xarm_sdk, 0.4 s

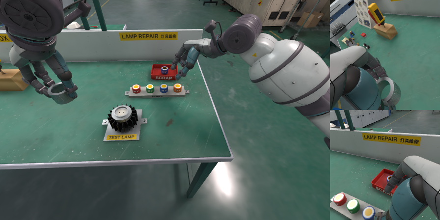R 750 -107 103, -7 58 -81, 99 12 0, 31, tips 21 23 153, 22 93 154, 9 54 93. L 596 256 161, 1 0 -100, -38 -92 0, 49, tips 22 -23 153, 30 -93 155, 6 -91 155. Camera 257 -8 422, 66 -7 -75, -10 -99 0
right.set_servo_cartesian([749.7, -106.7, 102.7, -179.9, -35.9, 96.8])
right.set_gripper_position(219)
right.move_thumb(21.4, 22.5, 153.1)
right.move_index(21.5, 93.5, 154.3)
right.move_middle(8.7, 53.8, 92.6)
left.set_servo_cartesian([595.7, 256.0, 160.7, 179.9, -0.4, -22.6])
left.set_gripper_position(349)
left.move_thumb(21.7, -22.7, 153.2)
left.move_index(30.0, -93.0, 154.6)
left.move_middle(5.8, -91.0, 155.2)

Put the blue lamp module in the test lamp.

right.set_servo_cartesian([745.0, -107.3, 102.8, -179.4, -36.1, 97.0])
right.set_gripper_position(222)
right.move_thumb(21.5, 22.6, 153.1)
right.move_index(21.1, 93.2, 154.3)
right.move_middle(8.7, 53.9, 92.8)
left.set_servo_cartesian([596.0, 256.1, 160.7, 180.0, -0.4, -22.5])
left.set_gripper_position(241)
left.move_thumb(23.6, -48.7, 147.2)
left.move_index(28.8, -75.0, 150.5)
left.move_middle(6.7, -83.1, 153.4)
